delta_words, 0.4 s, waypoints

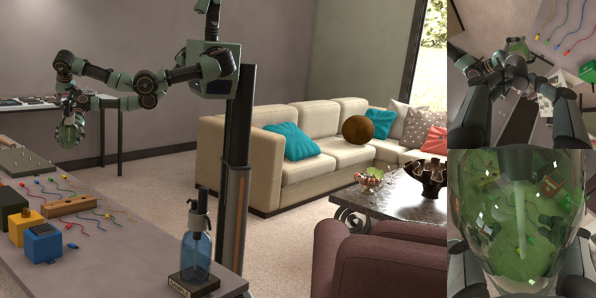R -687 525 1928, -8 62 -78, -98 -19 -5, 61, tips 0 -43 144, 12 35 145, -12 36 145. L -648 337 1823, -18 81 56, -50 42 -76, 17, tips 0 18 145, 12 -16 146, -12 -16 146. Base. Camera 720, 2 26 97, 100 -7 0

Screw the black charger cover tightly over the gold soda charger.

R right 2 up 2 away 2 tipaway 1 ccw 5 tipright 3 close 14t500530494i500475496m500477496 L up 4 tipnear 8 cw 35 tipleft 23 close 15t500485494i500511496m500511496 B500500499
